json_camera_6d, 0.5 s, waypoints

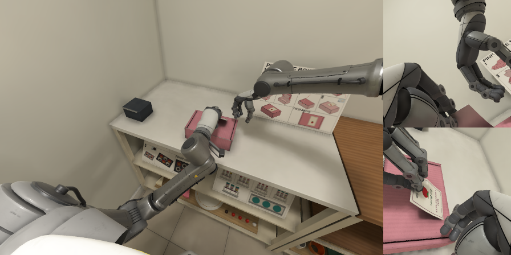R 227 -45 675, 10 82 57, -53 -44 72, 40, tips 14 22 134, 25 79 136, 6 79 135, -11 79 131. L 113 -45 668, 31 -11 94, -22 96 18, 0, tips 18 -44 134, 25 -55 135, 6 -57 135, -11 -52 130. Base. Head 25 43. Camera 1429, 0 -73 -69
{"right": {"position": [0.227, -0.045, 0.675], "rotation": [-0.841, 0.371, -0.393, -0.532, -0.438, 0.724], "gripper": 0.040, "thumb": [0.014, 0.022, 0.134], "index": [0.025, 0.079, 0.136], "middle": [0.006, 0.079, 0.135], "ring": [-0.011, 0.079, 0.131]}, "left": {"position": [0.113, -0.045, 0.668], "rotation": [0.925, 0.260, -0.277, -0.216, 0.960, 0.180], "gripper": 0.000, "thumb": [0.018, -0.044, 0.134], "index": [0.025, -0.055, 0.135], "middle": [0.006, -0.057, 0.135], "ring": [-0.011, -0.052, 0.130]}, "base": [0.000, 0.000, 0.000], "head": [0.428, 0.754]}

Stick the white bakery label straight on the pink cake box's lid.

{"right": {"position": [0.226, -0.044, 0.675], "rotation": [-0.841, 0.371, -0.393, -0.532, -0.439, 0.724], "gripper": 0.040, "thumb": [0.014, 0.022, 0.134], "index": [0.025, 0.079, 0.136], "middle": [0.006, 0.079, 0.135], "ring": [-0.011, 0.078, 0.131]}, "left": {"position": [0.107, -0.019, 0.676], "rotation": [0.923, 0.262, -0.281, -0.218, 0.959, 0.178], "gripper": 0.000, "thumb": [0.014, -0.057, 0.128], "index": [0.023, -0.047, 0.132], "middle": [0.006, -0.053, 0.133], "ring": [-0.011, -0.051, 0.130]}, "base": [0.000, 0.000, 0.000], "head": [0.426, 0.755]}
